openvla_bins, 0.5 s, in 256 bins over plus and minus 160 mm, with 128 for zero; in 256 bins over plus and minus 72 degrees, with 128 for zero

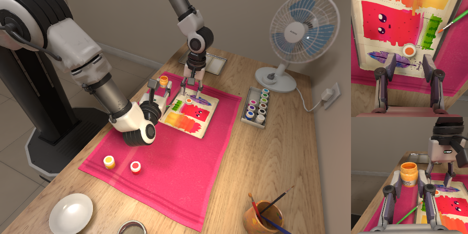R -41 -110 641, 25 -70 67, 96 24 -10, 27. L 61 -99 762, -9 67 74, -96 -25 11, 48. Camera 1301, 9 -67 -74

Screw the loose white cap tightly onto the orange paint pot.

128 128 128 128 128 128 47 128 135 136 128 128 128 129
